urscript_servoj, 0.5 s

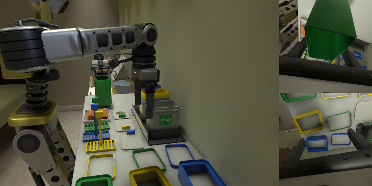R joints 103 87 -97 112 -87 95 -155, 355 -415 252, 0 0 -100, 0 100 0, 110. L joints 77 100 -89 123 111 -67 -69, 295 330 191, 5 -46 -89, 99 10 0, 86. Torso joints 453. Base. Camera 194 -959 457, 25 93 -27, 96 -26 0
servoj([1.8033, 1.5131, -1.6994, 1.9478, -1.5201, 1.6621, -2.7052]) # right
rq_move(0) # right
servoj([1.3436, 1.7493, -1.5588, 2.1475, 1.9434, -1.1615, -1.1994]) # left
rq_move(55) # left
set_torso([0.453])
set_base([0.000, 0.000, 0.0000])

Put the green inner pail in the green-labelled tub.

servoj([1.4711, 1.6289, -1.2902, 2.3188, 1.9501, -1.2771, -0.5424]) # left
rq_move(78) # left
